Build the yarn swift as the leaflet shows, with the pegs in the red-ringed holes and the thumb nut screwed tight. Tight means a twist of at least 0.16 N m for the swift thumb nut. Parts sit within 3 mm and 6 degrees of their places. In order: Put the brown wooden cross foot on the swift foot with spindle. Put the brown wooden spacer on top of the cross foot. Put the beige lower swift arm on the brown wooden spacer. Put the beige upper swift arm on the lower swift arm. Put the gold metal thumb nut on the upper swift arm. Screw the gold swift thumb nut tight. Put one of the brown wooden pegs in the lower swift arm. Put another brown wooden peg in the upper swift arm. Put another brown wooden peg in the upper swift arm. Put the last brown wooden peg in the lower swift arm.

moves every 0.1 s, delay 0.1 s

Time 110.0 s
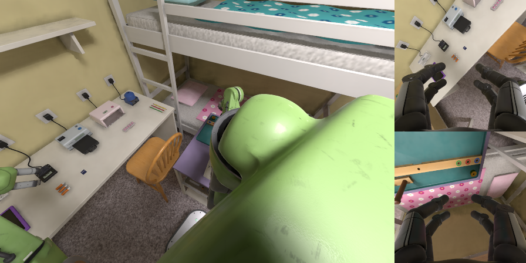C552 R550656415511584553416479550041t518471646i518529646m482529646r482471646e529630311 L360609285456582536590538523056t518536646i518464646m482464646r482536646e431608225 E450552

R501508498 L501508498
hold
hold
hold
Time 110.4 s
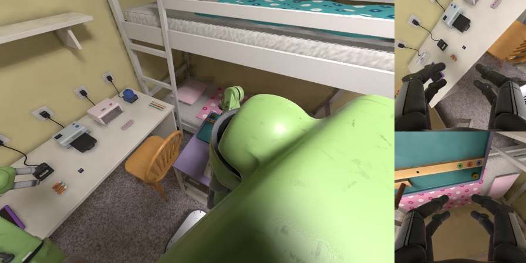C552 R550656415511584553416479550041t518471646i518529646m482529646r482471646e529630311 L360608285456582537590538523056t518536646i518464646m482464646r482536646e431608225 E450552

hold
R501502498499497498500
R503504498498493496500
R506508497496486493500
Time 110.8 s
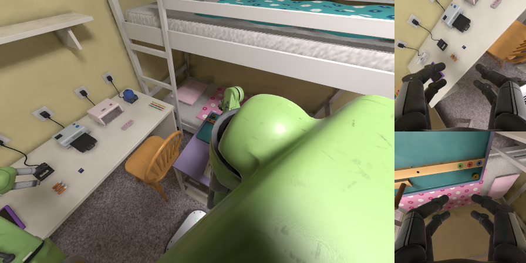C552 R551657415511584553415480549041t518471646i518529646m482529646r482471646e529630311 L360608285456582537590538523056t518536646i518464646m482464646r482536646e431608225 E450552

R509512497494481489500
R511515497494476485500
R512516497493472483500
R513517498491470484500
